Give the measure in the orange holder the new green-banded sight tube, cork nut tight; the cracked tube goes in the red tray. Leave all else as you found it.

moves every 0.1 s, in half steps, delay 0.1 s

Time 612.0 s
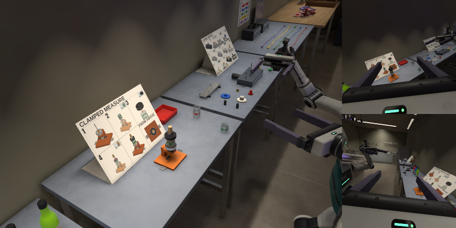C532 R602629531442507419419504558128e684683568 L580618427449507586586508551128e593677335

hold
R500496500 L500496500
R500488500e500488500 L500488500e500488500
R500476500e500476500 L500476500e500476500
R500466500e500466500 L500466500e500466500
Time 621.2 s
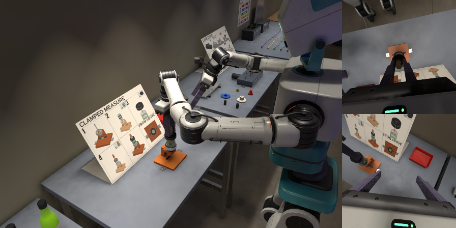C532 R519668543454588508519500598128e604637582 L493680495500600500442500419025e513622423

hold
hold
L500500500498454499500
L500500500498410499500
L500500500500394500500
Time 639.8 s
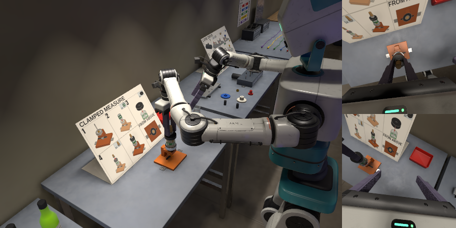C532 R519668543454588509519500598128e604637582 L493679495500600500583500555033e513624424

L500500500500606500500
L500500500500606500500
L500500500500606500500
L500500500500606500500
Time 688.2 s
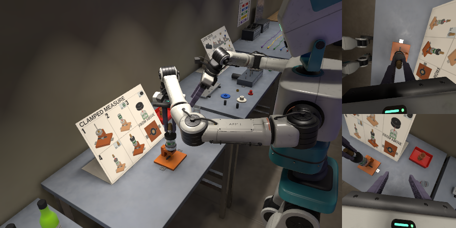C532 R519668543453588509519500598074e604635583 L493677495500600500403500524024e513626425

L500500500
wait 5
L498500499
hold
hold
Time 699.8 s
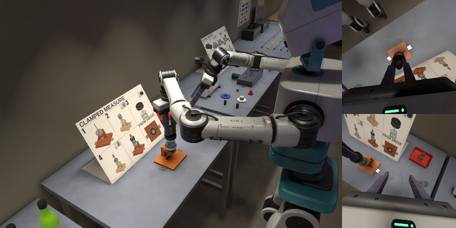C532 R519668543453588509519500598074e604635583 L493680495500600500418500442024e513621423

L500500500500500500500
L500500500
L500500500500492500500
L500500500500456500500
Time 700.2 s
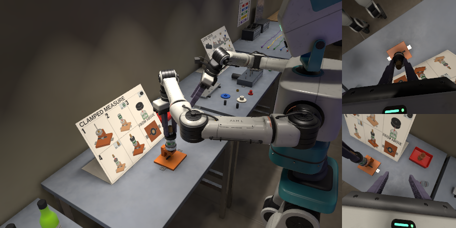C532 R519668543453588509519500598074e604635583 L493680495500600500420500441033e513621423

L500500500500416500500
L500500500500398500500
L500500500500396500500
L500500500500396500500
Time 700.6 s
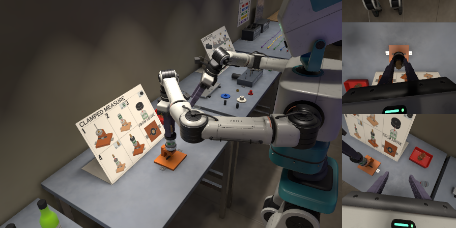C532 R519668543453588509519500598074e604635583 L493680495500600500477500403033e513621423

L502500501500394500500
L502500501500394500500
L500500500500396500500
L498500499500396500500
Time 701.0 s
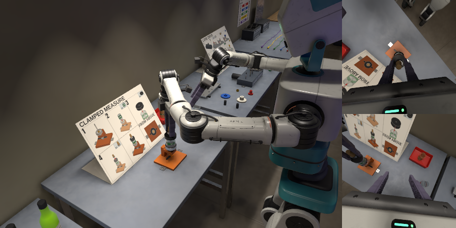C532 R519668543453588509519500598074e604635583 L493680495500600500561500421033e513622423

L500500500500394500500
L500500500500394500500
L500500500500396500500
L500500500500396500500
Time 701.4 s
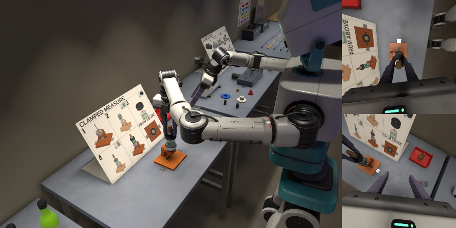C532 R519668543453588509519500598074e604635583 L493680495500600500598500479033e513622423

L500500500500394500500
L500500500500394500500
L500500500500394500500
L500500500500396500500
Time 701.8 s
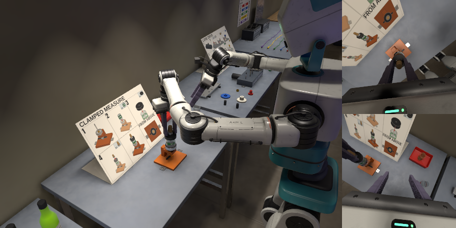C532 R519668543453588509519500598074e604635583 L493680495500600500583500556033e513623424

L500500500500396500500
L500500500500394500500
L500500500499394502500
L500498500499396502500
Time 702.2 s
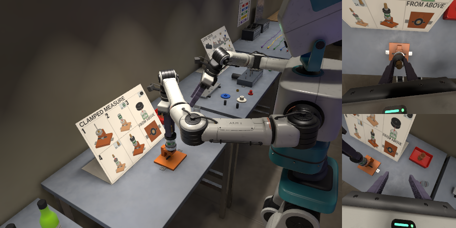C532 R519668543453588509519500598074e604635583 L493680495500600500518500598033e513624424

L502498501500396500500
L500500500500394500500
L500500500500394500500
L500500500500396500500
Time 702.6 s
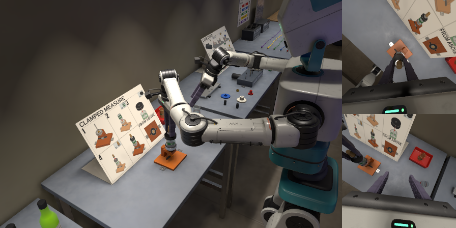C532 R519668543453588509519500598074e604635583 L493680495500600500442500581033e513625424

L500500500500402500500
L500500500500438500500
hold
hold
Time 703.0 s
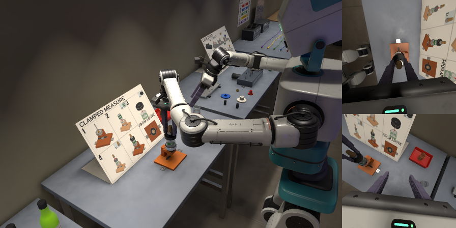C532 R519668543453588509519500598074e604635583 L493680495500600500411500546033e513626424

L500500500500500500467
hold
hold
hold
hold
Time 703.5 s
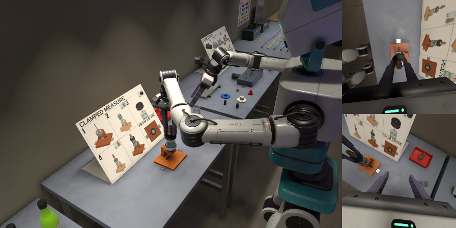C532 R519668543453588509519500598074e604635583 L493680495500600500411500546024e513626424

hold
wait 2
L501500498500544500500
L501500498500590500500
L501500498500604500500
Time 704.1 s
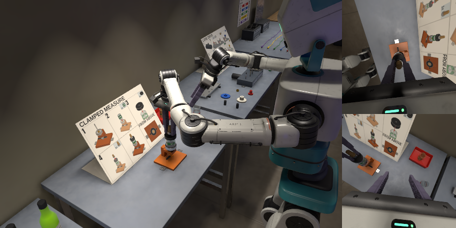C532 R519668543454588509519500598074e604635583 L493680495500600500431500572024e513625424

L501500498500606500500
L501500498500606500500
L501500498500606500500
L501500498500606500500
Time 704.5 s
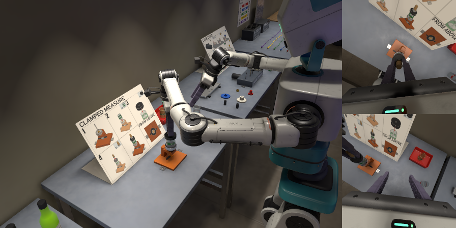C532 R519668543454588509519500598074e604635583 L493680495500600500503500600024e513624423

L501500498500606500500
L501502498500606500500
L501502498500606500500
L501502498500606500500
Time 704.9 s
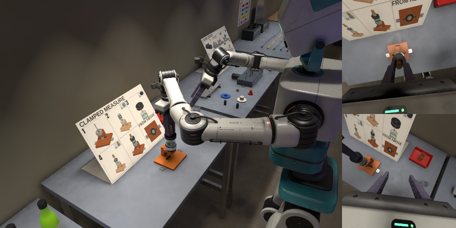C532 R519668543453588509519500598074e604635583 L493680495500600500574500568024e513623423

L501502498500606500500
L501502498500606500500
L501502498499606502500
L501502498499606502500
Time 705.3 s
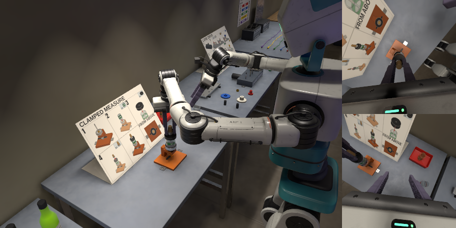C532 R519668543454588509519500598074e604635583 L493680495500600500600500495024e513622423

L501502498500606500500
L501502498500606500500
L499502497500606500500
L499502497500606500500
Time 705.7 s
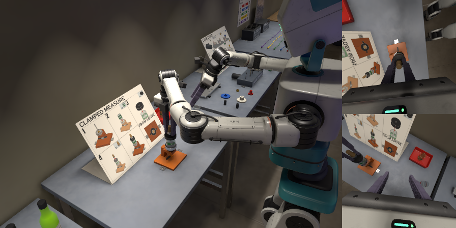C532 R519668543453588509519500598074e604635583 L493680495500600500566500425024e513622423

L499502497500606500500
L501502498500606500500
L501502498500606500500
L501502498500606500500
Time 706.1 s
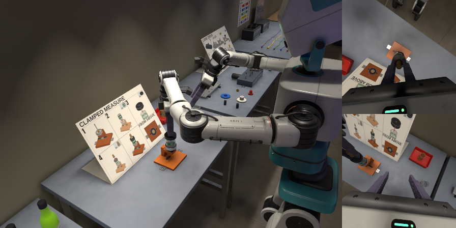C532 R519668543453588509519500598074e604635583 L493680495500600500492500400024e513621423

L500502500500606500500
L500502500500606500500
L500502500500598500510
L500502500500562500509
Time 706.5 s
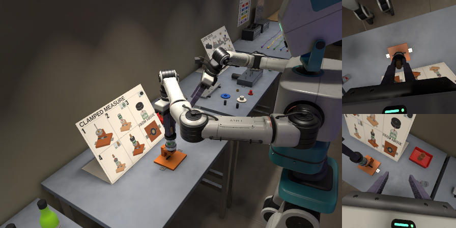C532 R519668543453588509519500598074e604635583 L493680495500600500424500435024e513621423

hold
hold
L498500499500492500500
L500498500500456500500
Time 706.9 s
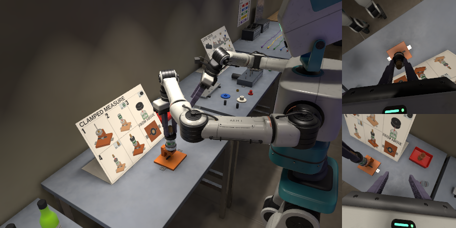C532 R519668543453588509519500598074e604635583 L493680495500600500422500437033e513621423

L500500500500416500500
L500500500500398500500
L500500500500394500500
L500500500500394500500
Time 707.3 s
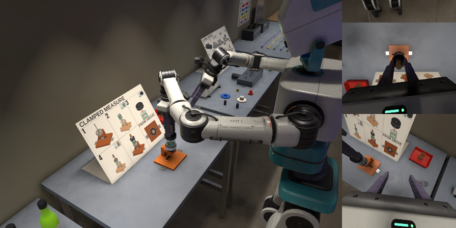C532 R519668543453588509519500598074e604635583 L493680495500600500477500403033e513621423

L500500500500396500500
L500500500500396500500
L500500500500394500500
L500500500500394500500
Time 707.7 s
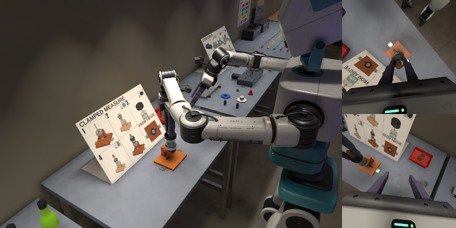C532 R519668543453588509519500598074e604635583 L493680495500600500562500422033e513622423

L500500500500396500500
L500500500500396500500
L500500500500394500500
L500500500500394500500
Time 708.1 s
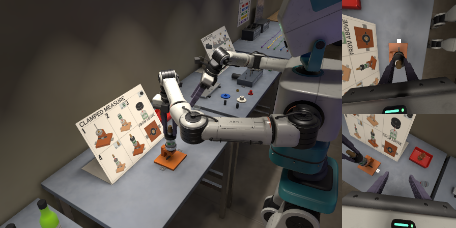C532 R519668543453588509519500598074e604635583 L493680495501600500598499480033e513622423

L500500500499396502500
L500500500499396502500
L502500501500394500500
L500500500500394500500
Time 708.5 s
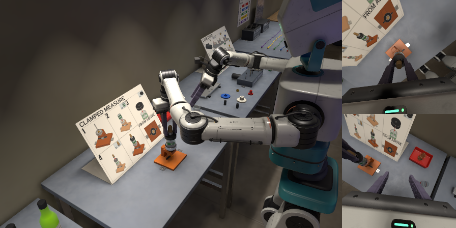C532 R519668543453588509519500598074e604635583 L493680495500600500583500556033e513623423

L500500500500396500500
L500500500500396500500
L500500500500394500500
L500500500500394500500
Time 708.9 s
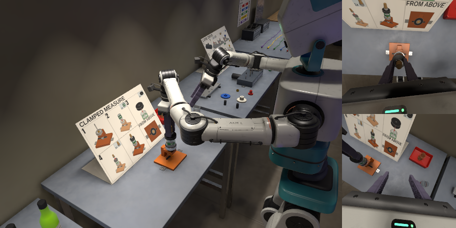C532 R519668543453588509519500598074e604635583 L493680495500600500518500598033e513624424

L500500500500396500500
L500500500500396500500
L500500500500394500500
L500500500500394500500
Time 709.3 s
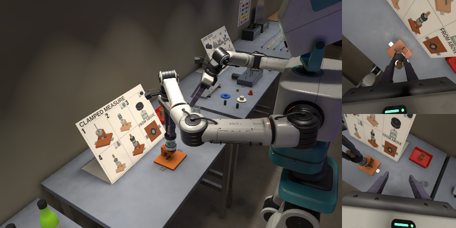C532 R519668543453588509519500598074e604635583 L493680495500600500434500575033e513625423

L500500500500402500500
L500500500500440500500
L500500500498478499500
hold
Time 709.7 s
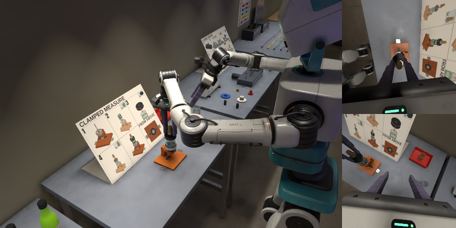C532 R519668543453588509519500598074e604635583 L493680495500600500411500546033e513626424

L500500500500500500467
hold
hold
hold
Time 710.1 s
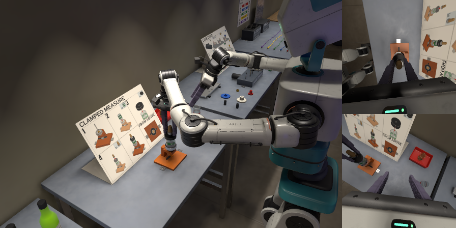C532 R519668543453588509519500598074e604635583 L493680495500600500411500546024e513625424

hold
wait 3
L500500500500546500500
L500500500500590500500
L500500500500604500500
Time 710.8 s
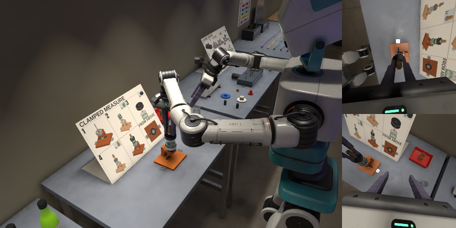C532 R519668543454588509519500598074e604635583 L493680495500600500424500565024e513625424

L501500498500604500500
L501500498500604500500
L501500498500606500500
L501500498500606500500
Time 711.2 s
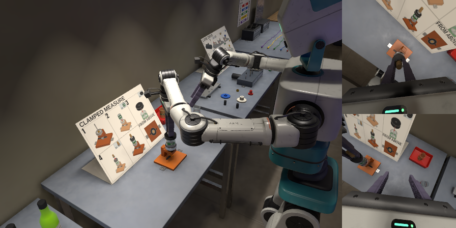C532 R519668543454588509519500598074e604635583 L493680495500600500493500600024e513624424

L501500498500606500500
L501500498500606500500
L501500498500604500500
L501500498500604500500
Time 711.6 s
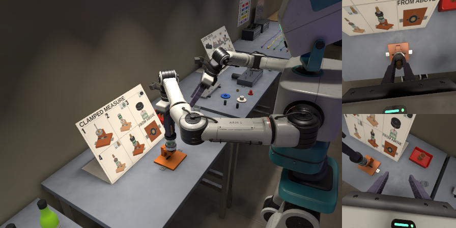C532 R519668543454588509519500598074e604635583 L493680495500600500567500574024e513623424

L501500498500606500500
L501500498500606500500
L501502498500606500500
L501502498500606500500
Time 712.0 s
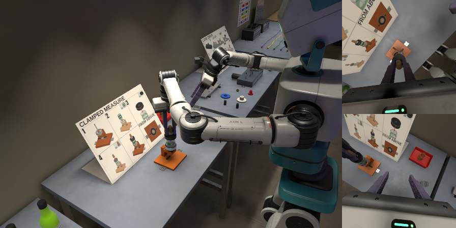C532 R519668543454588509519500598074e604635583 L493680495500600500600500504024e513622424

L499502497500604500500
L499502497500604500500
L499502497500606500500
L499502497500606500500
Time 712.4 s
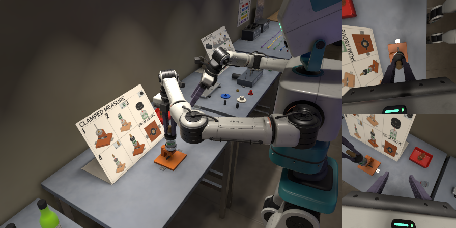C532 R519668543453588509519500598074e604635583 L493680495500600500573500431024e513622423

L499502497500606500500
L499502497500604500500
L499502497500604500500
L498502499500606500500
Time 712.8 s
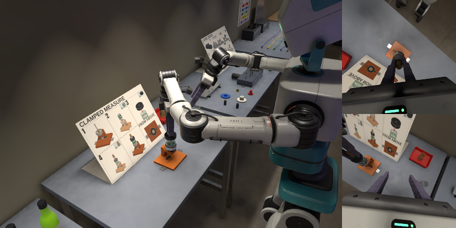C532 R519668543453588509519500598074e604635583 L493680495500600500502500400024e513621423

L498502499500606500500
L498502499500604500500
L498502499500598500510
L500502500500562500509
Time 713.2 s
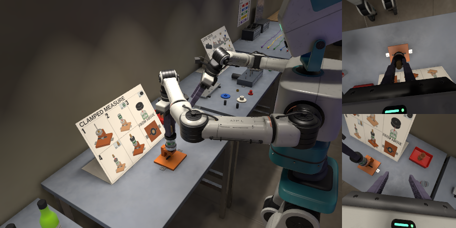C532 R519668543453588509519500598074e604635583 L493680495500600500430500429024e513621423

hold
hold
L500502500500500500500
L500500500
